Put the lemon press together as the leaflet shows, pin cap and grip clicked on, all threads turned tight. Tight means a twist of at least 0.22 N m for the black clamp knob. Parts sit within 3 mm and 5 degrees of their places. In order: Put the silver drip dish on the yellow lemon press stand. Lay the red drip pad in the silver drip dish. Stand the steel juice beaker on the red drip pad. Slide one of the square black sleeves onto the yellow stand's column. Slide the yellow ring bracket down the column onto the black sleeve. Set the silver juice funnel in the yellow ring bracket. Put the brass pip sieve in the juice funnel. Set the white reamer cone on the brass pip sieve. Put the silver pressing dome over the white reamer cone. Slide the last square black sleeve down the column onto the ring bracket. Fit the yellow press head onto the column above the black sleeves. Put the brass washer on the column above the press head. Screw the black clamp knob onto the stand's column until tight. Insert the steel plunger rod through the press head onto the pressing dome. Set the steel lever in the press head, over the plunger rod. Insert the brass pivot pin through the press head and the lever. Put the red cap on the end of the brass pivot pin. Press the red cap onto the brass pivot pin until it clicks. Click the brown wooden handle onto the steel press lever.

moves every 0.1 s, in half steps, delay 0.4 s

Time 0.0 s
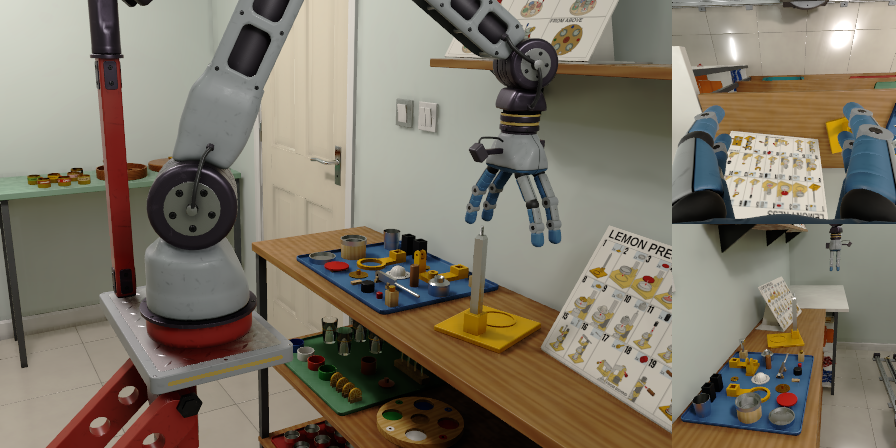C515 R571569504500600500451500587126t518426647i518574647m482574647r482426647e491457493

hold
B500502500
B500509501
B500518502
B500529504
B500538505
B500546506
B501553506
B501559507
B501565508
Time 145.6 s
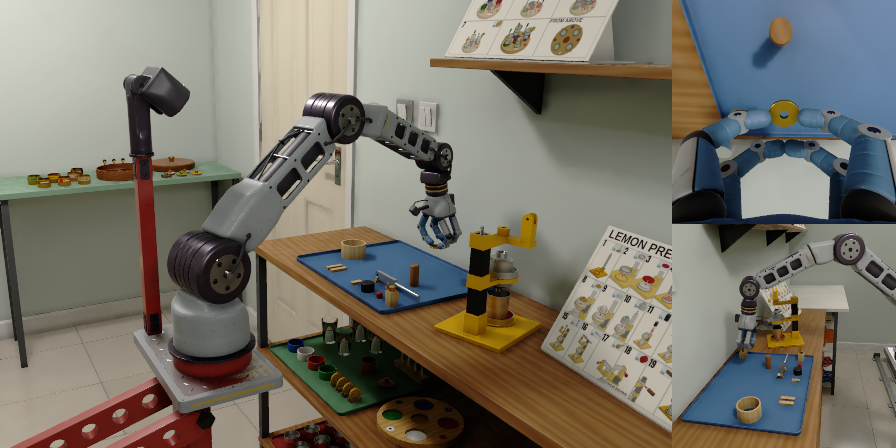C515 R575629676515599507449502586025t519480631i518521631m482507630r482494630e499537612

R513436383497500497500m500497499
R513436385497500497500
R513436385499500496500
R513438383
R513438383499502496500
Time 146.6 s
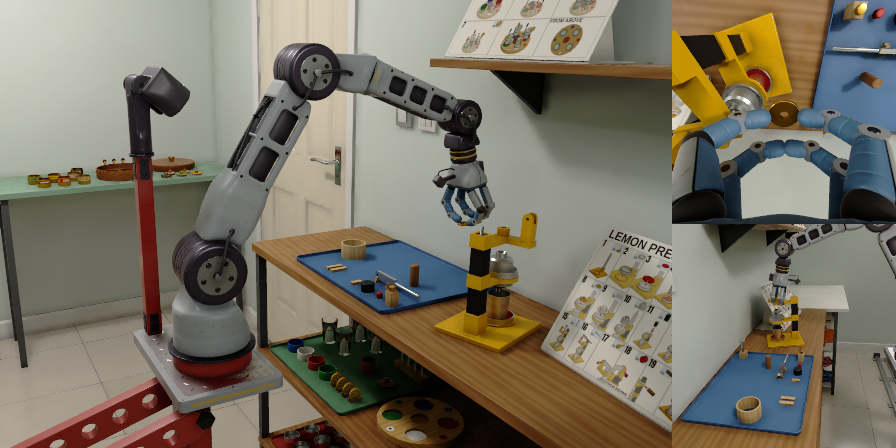C515 R581599621519598506447505585025t519480631i518521631m482507630r482494630e485512578

R503504461
R502502485
hold
hold
R500502500501502496500
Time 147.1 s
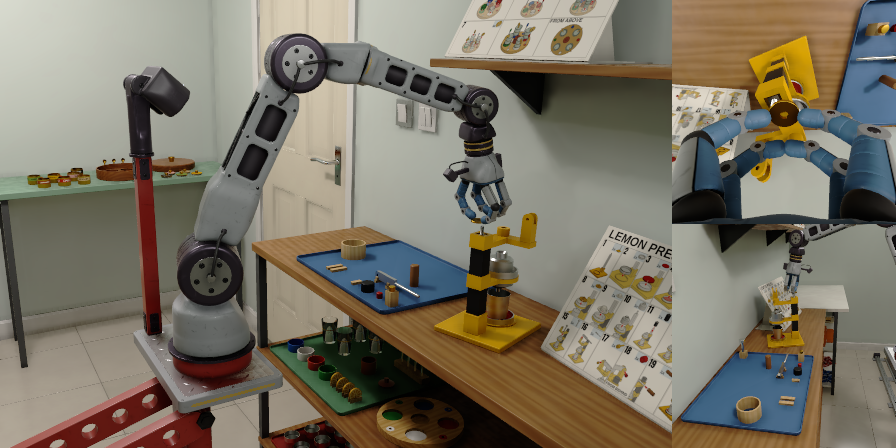C515 R583590593518598508455501589025t519480631i518521631m482507630r482494630e481508567

R502504499502502493500
R502506501502500493500
R507508502
R503510503
R502512499
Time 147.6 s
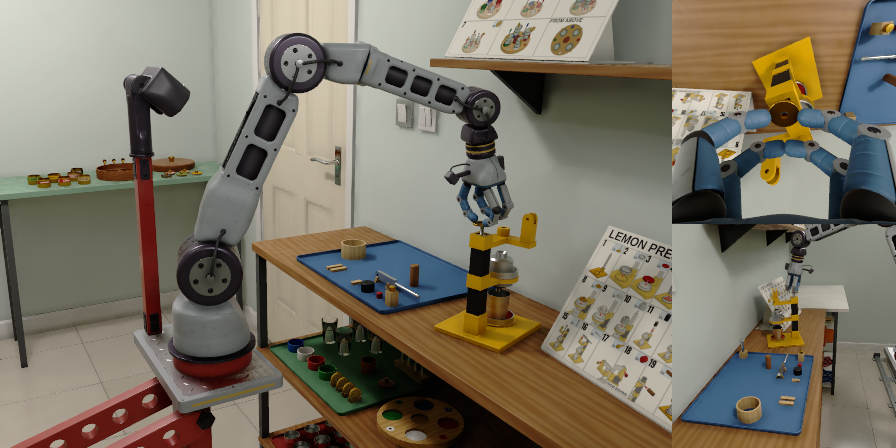C515 R583591591520598509456501590025t519480631i518521631m482507630r482494630e481508567

R500512500
R499514498
R500518500
R500518500
Rt500503499m500496498r500504498
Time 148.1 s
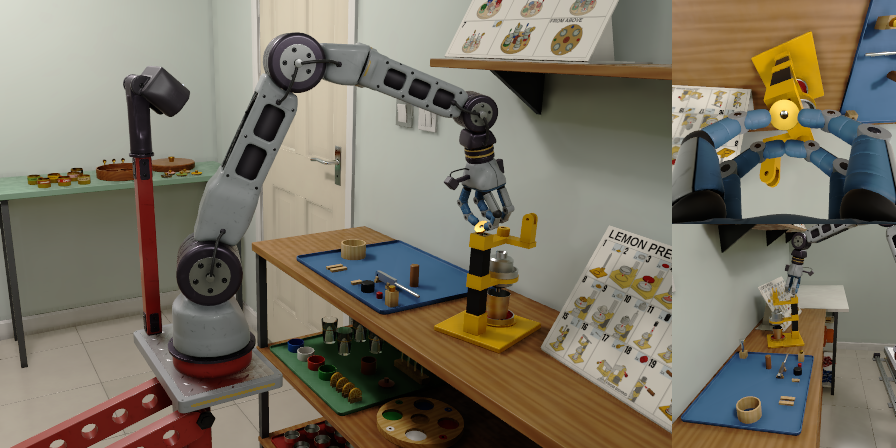C515 R584593591522597509456501590025t519480631i518522631m482507630r482494630e481508566

R500506500502500499500t500504499i500495499m500494498r500506498
R500500500t500504499i500496499m500494497r500506497
Ri500496499m500493497r500507497
Rt500503499i500497500r500507497
Rm500492497r500508497
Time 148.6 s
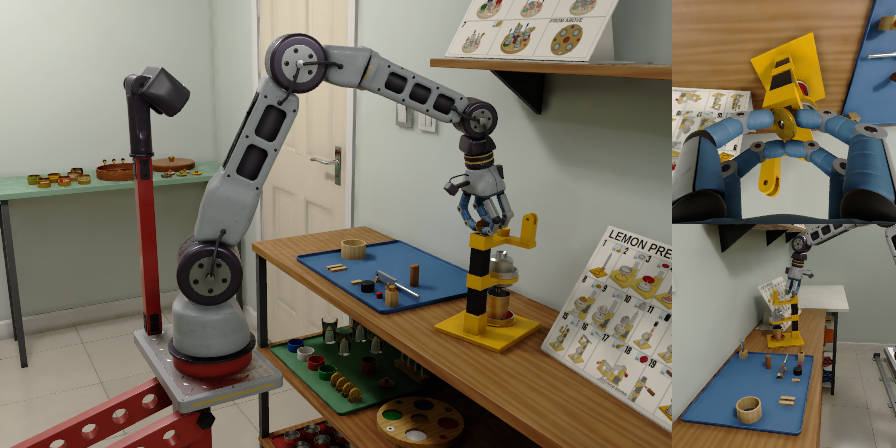C515 R584595591522597509456501590018t519483630i518517629m482507630r482494630e481508567

Rt500502500i500498500
Rt500502499r500509496
Rt500502500i500498500r500508496
Rt500503500
hold
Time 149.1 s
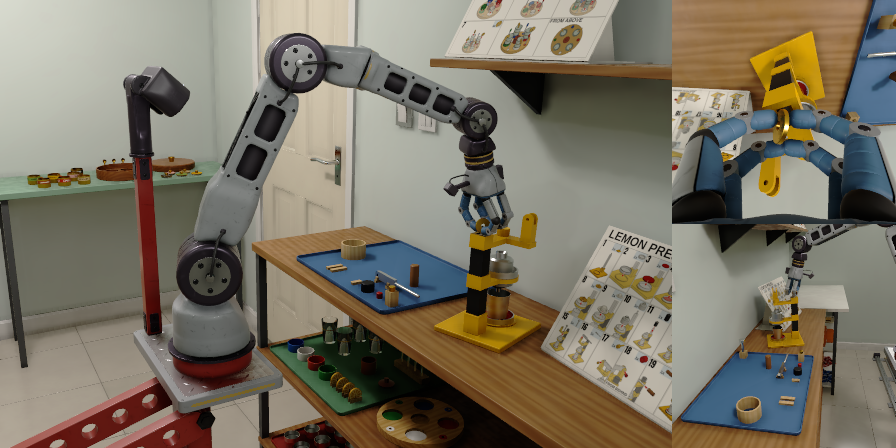C515 R584596591522597510456501590010t519487629i518513628m482506631r482495631e481508566

Rt500503499
Ri500498499
hold
Rm500493495r500507495
hold
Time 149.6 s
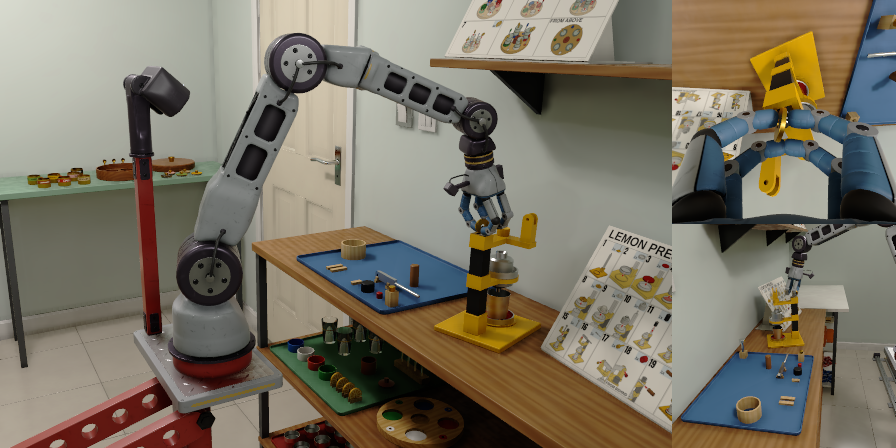C515 R584595591522597510456501590007t519488630i518511629m482506632r482495632e481508566

R500500500
Rm500494496r500506496
R500498500
R500496500
Rm500495496r500505496
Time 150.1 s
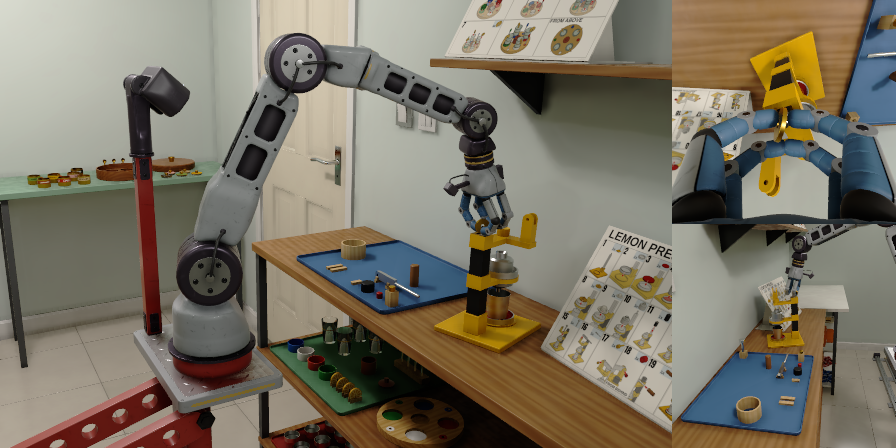C515 R584595591522597510456501590007t519488630i518511629m482506631r482495631e481508566

R501496502
R501494502
Rm500496497r500504497
Ri500498500
R502496499t500503498
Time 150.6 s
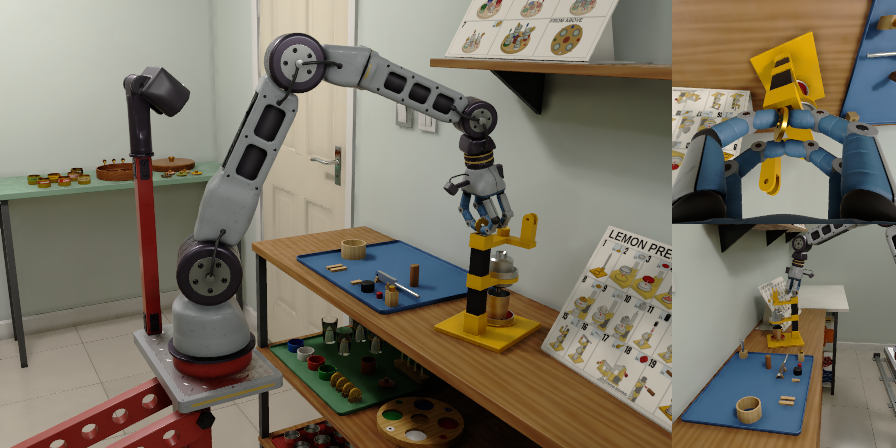C515 R584595591522597510456501590007t519488630i518511629m482506631r482495631e481508566

R502494499
Ri500498499m500496498
R501496502r500503497
Rm500497497
hold
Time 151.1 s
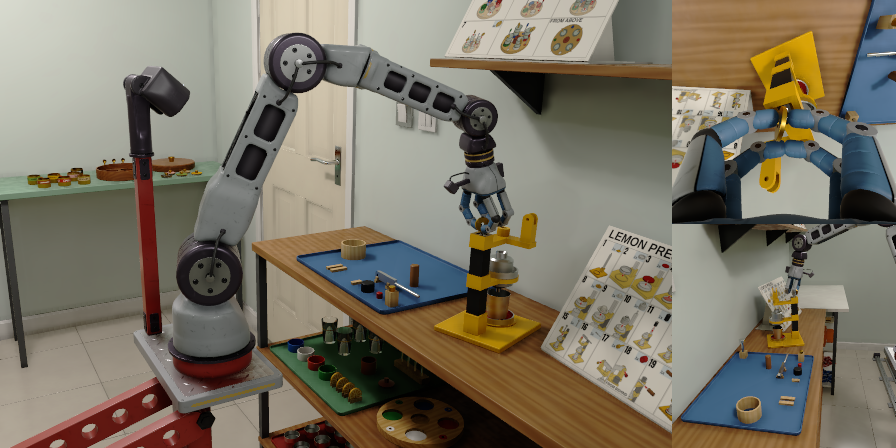C515 R584594591522597510456501590007t519488630i518511629m482506630r482495630e481508566

Rm500497498r500503498
hold
hold
R500498500m500498498
hold
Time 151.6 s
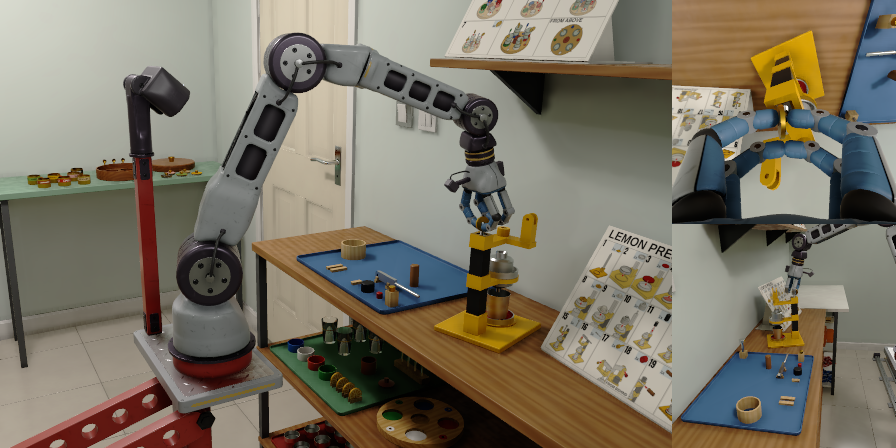C515 R584594591522597510456501590007t519488630i518511630m482507629r482494629e481508566

R500496500
hold
R500496500m500497499
hold
R500496500
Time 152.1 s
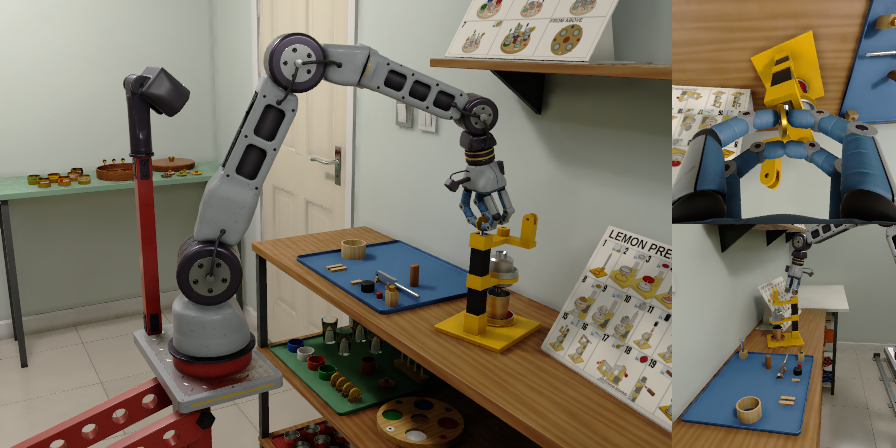C515 R584593591522597510456501590007t519488630i518511629m482507628r482494629e481508566

R500496500
Rt500502499i500497498
R500498500i500499499
R500498500t499500500i500501500m500497499r500502499
R500496500t500499500i500502501m500496500r500503500
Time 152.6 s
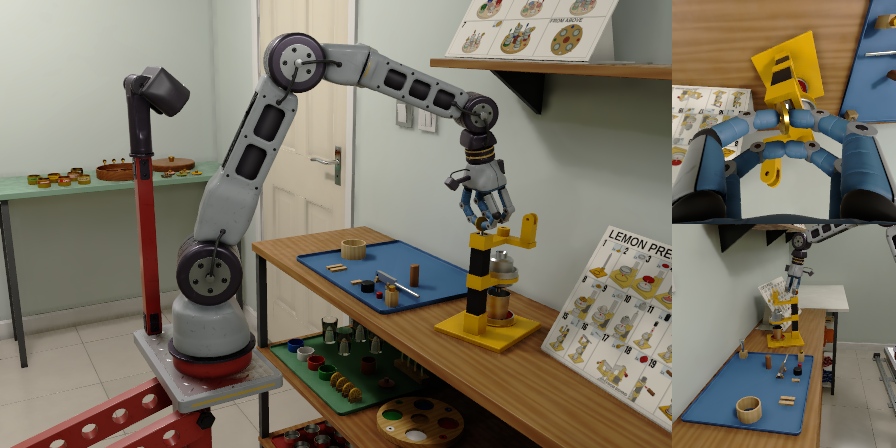C515 R584593591522597510456501590006t519489630i518511629m482507629r482494629e481508566

R500494500r500504500
R500494500m500497499r500502499
R500494500
R499492498t500501501i500500501m500501500r500499500
R499492498t500505501i500497501m500499500r500501500
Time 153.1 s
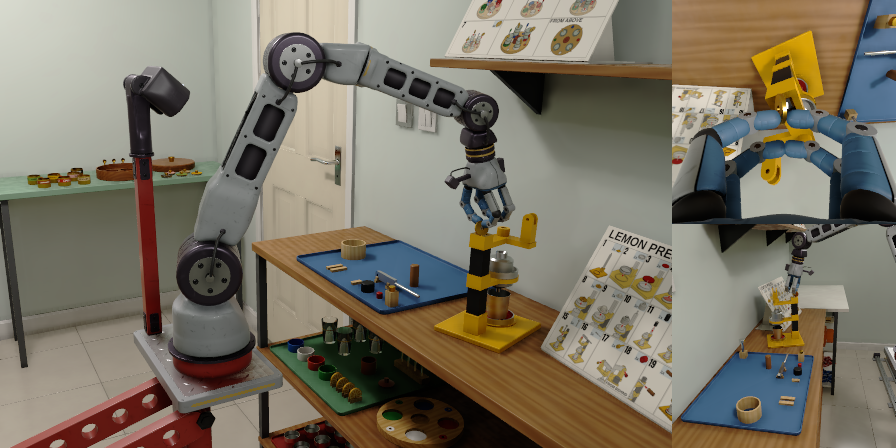C515 R584592591522597510456501590006t518489629i518511629m482507630r482494630e481508566

R502492499
R502494499t500505500i500496500m500498500r500502500
R500494500i500495500m500498500
R500494500t500499500i500499500m500500499r500500499
Rt500501498i500496497m500497497r500503497
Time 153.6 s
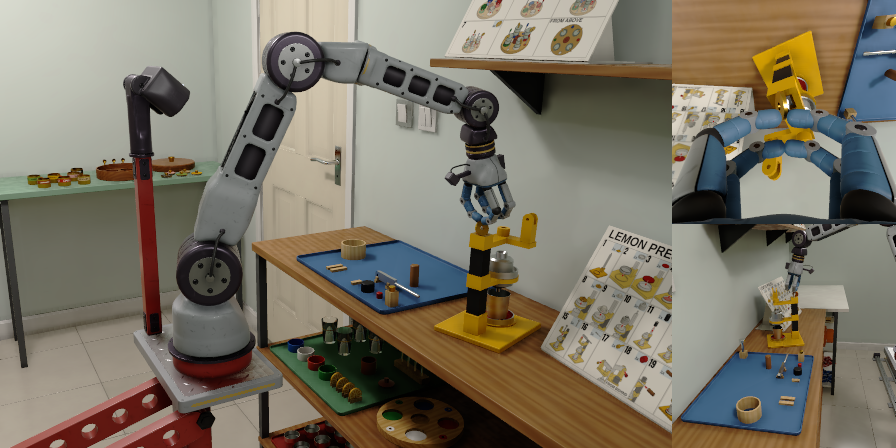C515 R584590590522597510456501590002t519492630i518510630m482507630r482493631e480508566

R500500500t500503497i500495496m500494496r500506496
Rm500494497r500506497
Rm500495498
Rm500495498
hold
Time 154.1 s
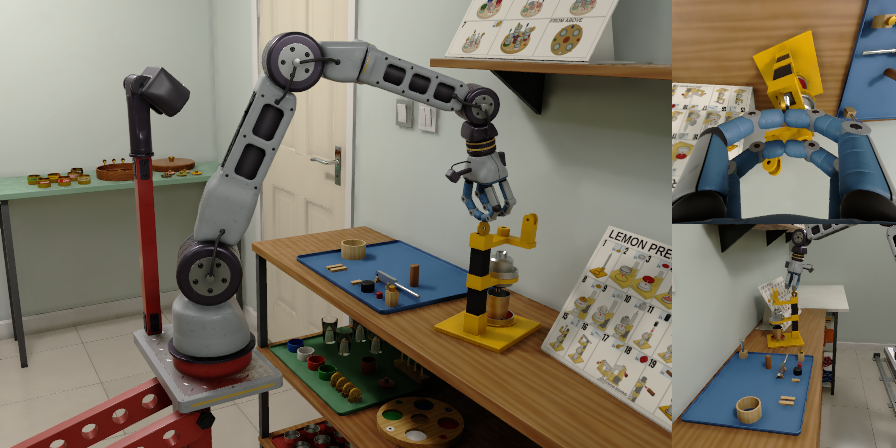C515 R585589590522597510456501590000t519494630i518507630m482507630r482494630e480508566

hold
hold
Rt500501500i500499500m500497499r500503499
Rm500498499
hold
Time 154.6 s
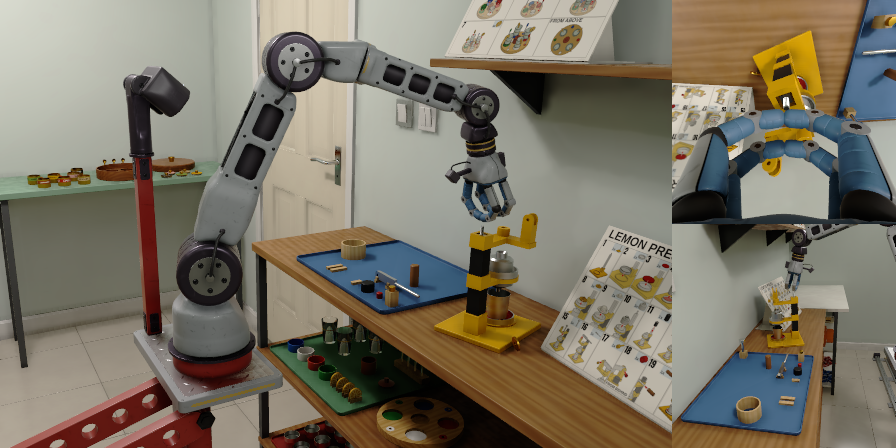C515 R584589590522597510456501590000t519494629i518507629m482506630r482494630e480508566

Rt500501500m500499499r500502499
Rt500494501i500506500m500506500r500494500
Rt500483502i500516501m500517501r500483501
Rt500478502i500521501m500522501r500478501
Rt500484499m500517500r500482500
Rr500490499
Rr500497500
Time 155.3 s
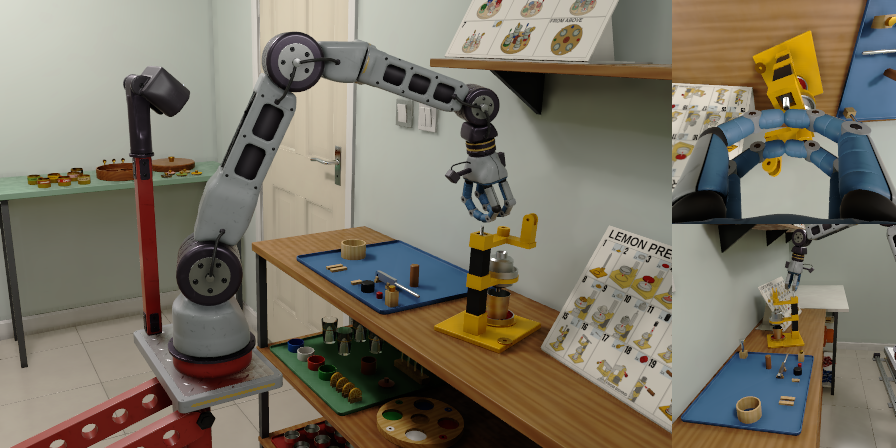C515 R584589590522597510456501590000t519493630i518508630m482508630r482493630e480508566

Rm500501500r500499500
hold
hold
hold
R506504494504516501500
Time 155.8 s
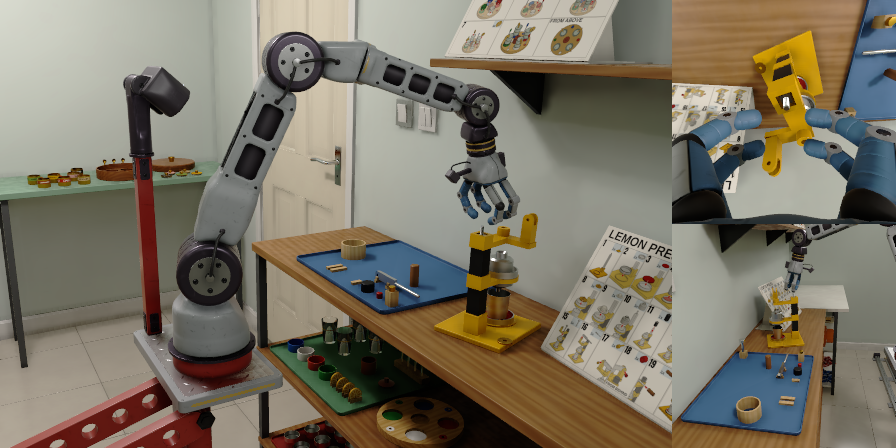C515 R584589590522597510456501590042t519471630i518529631m482529631r482471631e480508566

R513508488507534504500
R519514480512550507500
R520518477514560506500
R520520475514564506500
R518522476513564509500
R517522474513564509500
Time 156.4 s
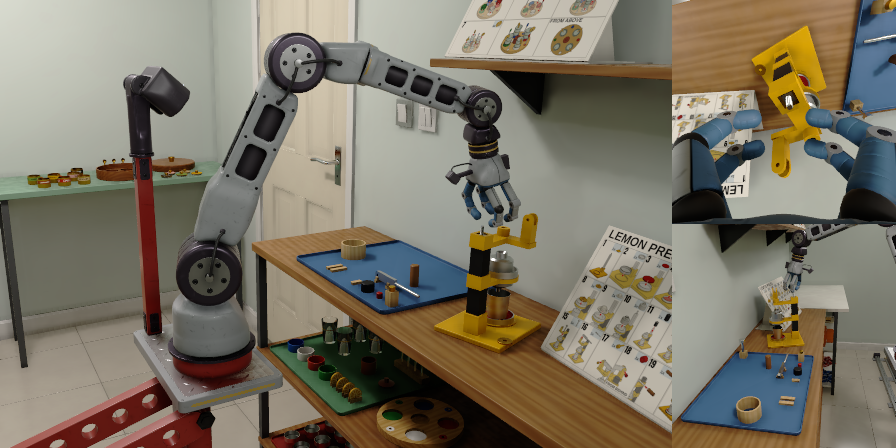C515 R586590589522597510470497595042t519471630i518529631m482529631r482471631e481508566

R517526472513564509500
R513530473512564511500
R510532472510566512500
R508534472510566512500
R509534474507566510500
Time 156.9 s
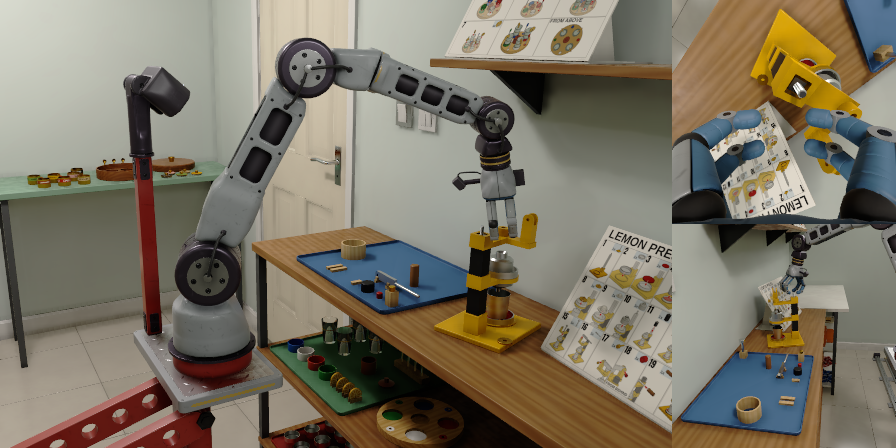C515 R591595583521597510525484596042t519471630i518529631m482529631r482471631e486510564

R507536475507564510500
R505536475508564512500
R505536475508564512500
R504536478505566511500
R502536480505566511500
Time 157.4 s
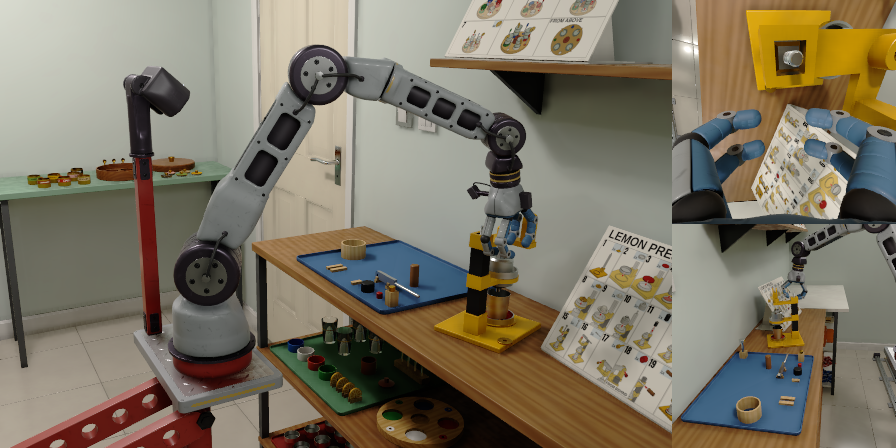C515 R593603576517598508574482565042t519471630i518529631m482529631r482471631e492513563

R502534480505566511500
R503536482505566511500
R501534483503564511500
R502534487503564511500
R503534489503566511500
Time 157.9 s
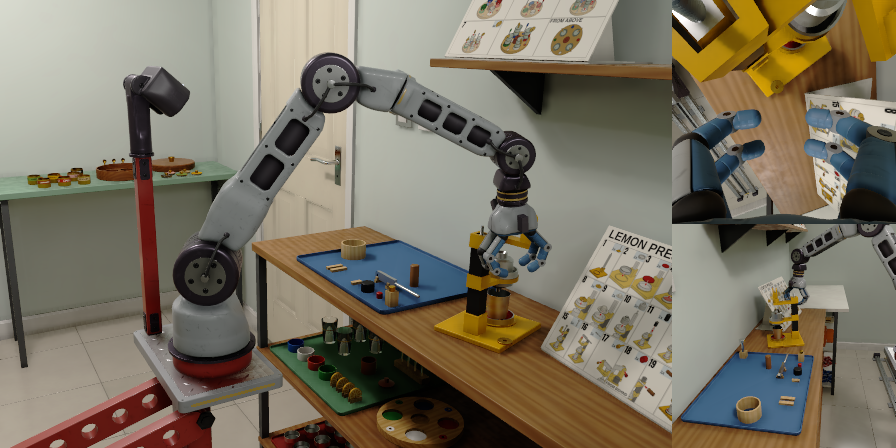C515 R594612570512599506598488514042t519471630i518529631m482529631r482471631e497516562

R501534491503566510500
R500534492503566510500
R501532496503566510500
R501532498503566510500
R502532499501566510500
